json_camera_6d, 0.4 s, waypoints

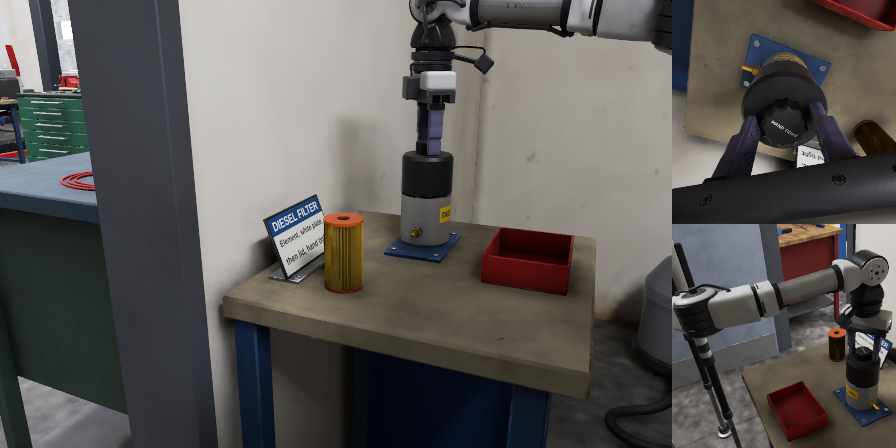R 157 -134 909, 0 96 29, 13 29 -95, 51. Base. Camera 324, -1 -96 -30
{"arm": {"position": [0.157, -0.134, 0.909], "rotation": [0.992, -0.041, 0.122, 0.129, 0.291, -0.948], "gripper": 0.051}, "base": [0.000, 0.000, 0.000]}

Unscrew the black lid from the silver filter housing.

{"arm": {"position": [0.157, -0.134, 0.908], "rotation": [0.992, -0.042, 0.116, 0.123, 0.294, -0.948], "gripper": 0.031}, "base": [0.000, 0.000, 0.000]}
